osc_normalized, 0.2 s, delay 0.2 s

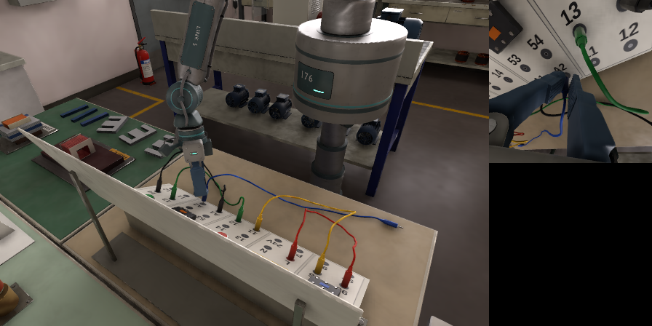R 650 60 877, 13 26 -96, -45 -84 -29, 10. Camera 917 609 1418, -48 -64 -60, -78 62 -4

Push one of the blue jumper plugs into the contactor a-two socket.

[0.009, 0.003, -0.029, -0.005, -0.006, -0.011, 1.00]
